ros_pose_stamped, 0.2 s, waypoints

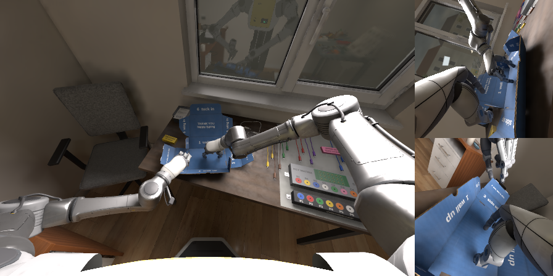R 588 -26 18, 15 1 -99, 3 100 1, 42, tips 12 10 134, 16 88 135, 7 48 70, -11 45 62. L 513 122 105, 75 5 -66, -48 73 -49, 29, tips 13 -19 134, 16 -82 136, 7 -47 80, -11 -43 71. Base. Head 0 49. Camera 130 1 706, 66 0 -75, 0 -100 0
right_pose: {position: {x: 0.5881, y: -0.0260, z: 0.0183}, orientation: {x: 0.018, y: 0.997, z: 0.005, w: 0.077}}
right_gripper: {position: 0.0419}
right_thumb: {thumb_x: 0.0119, thumb_y: 0.0098, thumb_z: 0.1338}
right_index: {index_x: 0.0160, index_y: 0.0876, index_z: 0.1352}
right_middle: {middle_x: 0.0066, middle_y: 0.0482, middle_z: 0.0700}
right_ring: {ring_x: -0.0109, ring_y: 0.0451, ring_z: 0.0624}
left_pose: {position: {x: 0.5132, y: 0.1219, z: 0.1049}, orientation: {x: -0.344, y: 0.844, z: -0.129, w: 0.390}}
left_gripper: {position: 0.0292}
left_thumb: {thumb_x: 0.0135, thumb_y: -0.0193, thumb_z: 0.1337}
left_index: {index_x: 0.0163, index_y: -0.0824, index_z: 0.1355}
left_middle: {middle_x: 0.0065, middle_y: -0.0470, middle_z: 0.0801}
left_ring: {ring_x: -0.0108, ring_y: -0.0431, ring_z: 0.0712}
base: {forward: 0.0000, left: 0.0000, turn_left: 0.000}
head: {pan: -0.001, tilt: 0.849}

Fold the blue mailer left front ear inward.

right_pose: {position: {x: 0.5882, y: -0.0295, z: 0.0075}, orientation: {x: 0.019, y: 0.997, z: 0.006, w: 0.075}}
right_gripper: {position: 0.0262}
right_thumb: {thumb_x: 0.0119, thumb_y: 0.0148, thumb_z: 0.1338}
right_index: {index_x: 0.0169, index_y: 0.0836, index_z: 0.1352}
right_middle: {middle_x: 0.0066, middle_y: 0.0477, middle_z: 0.0710}
right_ring: {ring_x: -0.0109, ring_y: 0.0451, ring_z: 0.0634}
left_pose: {position: {x: 0.4710, y: 0.1327, z: 0.1035}, orientation: {x: -0.471, y: 0.789, z: -0.177, w: 0.352}}
left_gripper: {position: 0.0293}
left_thumb: {thumb_x: 0.0132, thumb_y: -0.0195, thumb_z: 0.1337}
left_index: {index_x: 0.0162, index_y: -0.0824, index_z: 0.1356}
left_middle: {middle_x: 0.0068, middle_y: -0.0469, middle_z: 0.0804}
left_ring: {ring_x: -0.0107, ring_y: -0.0431, ring_z: 0.0711}
base: {forward: 0.0000, left: -0.0001, turn_left: 0.000}
head: {pan: 0.001, tilt: 0.849}
